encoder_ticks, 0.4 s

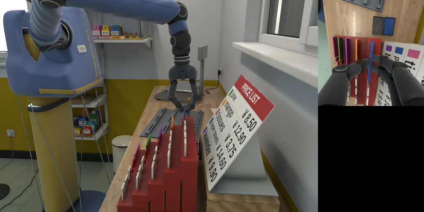R joints 119 50 -123 99 -74 14 126, 802 -417 261, 8 2 -100, 98 17 8, 0, tips 0 -13 176, 15 10 177, -15 9 178. Torso joints 832. Base. Camera 950 -1421 586, -23 92 -30, 97 24 -1
3405,2622,647,3169,1209,2203,3476,0,0,-13,176,15,10,177,-15,9,178,832,0,0,2048

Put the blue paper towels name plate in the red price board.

3395,2623,648,3171,1216,2195,3477,0,0,12,163,15,-8,168,-15,-13,167,832,0,0,2048
